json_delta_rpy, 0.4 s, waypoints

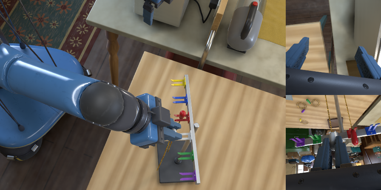R 807 -51 1178, 50 41 -76, -64 77 0, 13. L 520 316 982, 0 0 -100, 0 100 0, 94. Camera 879 -311 1943, -21 35 -91, 80 60 4

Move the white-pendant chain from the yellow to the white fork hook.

{"right": {"position": {"x": 12.9, "y": 10.6, "z": -0.7}, "rotation": {"roll": -0.1, "pitch": -0.1, "yaw": 0.0}, "grip": 0.11}, "left": {"position": {"x": 0.0, "y": 0.1, "z": 0.0}}}
